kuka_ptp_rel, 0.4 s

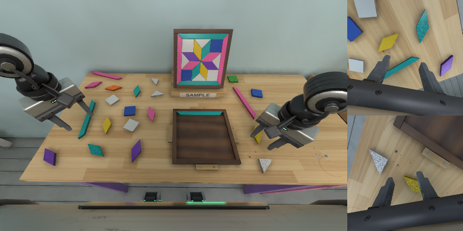R joints -32 130 4 138 -90 43 109, 280 -286 908, 0 0 -100, 74 68 0, 47. L joints 103 78 -108 128 -91 84 -81, 329 300 952, 0 0 -100, -75 66 0, 60. Torso joints 422. Base. Head 0 55. Camera 112 0 1284, 57 0 -82, 0 -100 0

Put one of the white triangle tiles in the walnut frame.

R: PTP_REL {A1 0.57, A2 -0.15, A3 -0.47, A4 0.50, A5 -0.44, A6 -0.01, A7 0.33}
L: PTP_REL {A1 0.15, A2 0.39, A3 0.07, A4 0.54, A5 -0.08, A6 0.13, A7 0.17}
L: GRIP(60.8)
SET_base({forward -6.1, left 0.0, turn_left 0.00})
